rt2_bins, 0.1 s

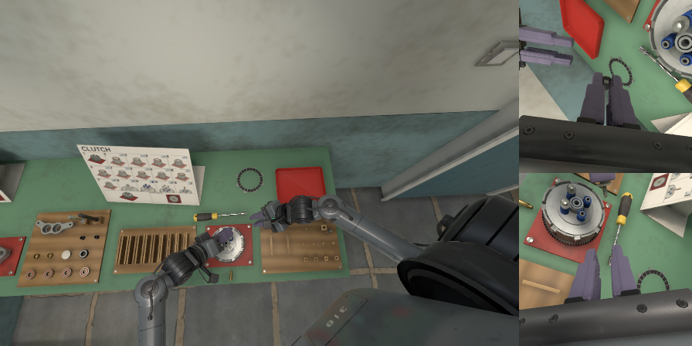R 326 -118 960, 44 54 -72, 89 -16 42, 18. L 354 -13 970, 8 -77 -63, 42 60 -68, 10. Base. Head -39 69. Camera 203 -35 1803, 28 -23 -93, -64 -77 0

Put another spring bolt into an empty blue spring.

0 115 114 126 116 120 149 146 130 140 126 143 131 148 255 128 128 128 128 128
